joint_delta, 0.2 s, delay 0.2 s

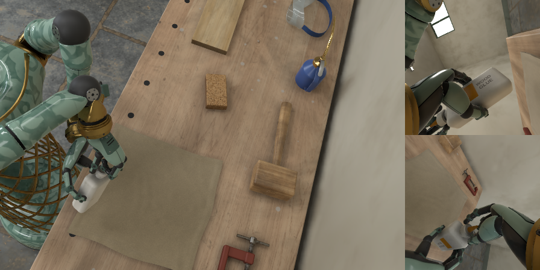R joints 147 3 68 80 116 102 -111, 362 -65 220, -24 -32 -92, 95 -29 -14, 5, tips -2 27 105, 28 52 105, 6 37 63. L joints 147 -8 35 140 -28 75 -66, 343 -91 139, 83 -45 -34, 31 87 -39, 56, tips 12 -6 104, 18 -74 105, 3 -74 105. Torso joints 638. Camera 536 -304 1039, 0 44 -90, 93 32 16

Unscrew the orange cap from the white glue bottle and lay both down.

R500501500501500500500514t515491500i486509500m500500501 L501501500500499499501486t501466493i499522497m500513498
